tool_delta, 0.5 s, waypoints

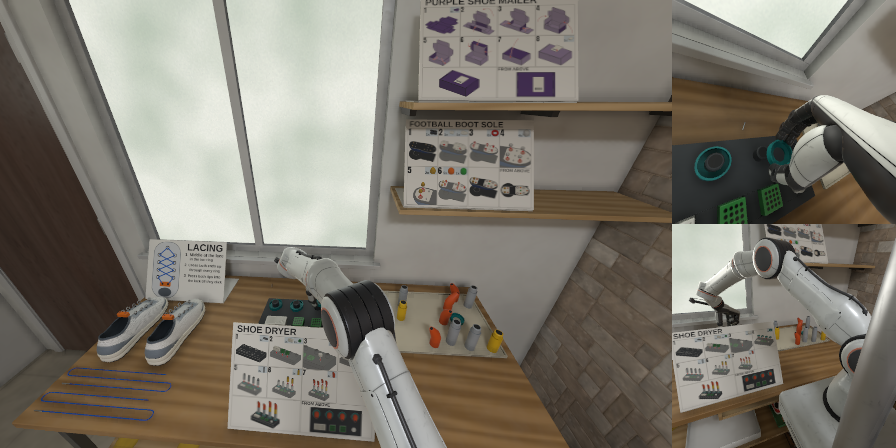R -57 723 743, 1 100 -1, 67 0 74, 48, tips 21 30 177, 34 97 178, 9 100 178, -15 61 79, -31 59 72. Base. Camera 853, 0 46 89, 100 0 0

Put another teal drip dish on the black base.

R526495512501502497486t501515497i499493499m499492498r500501500l501500500 B500500500
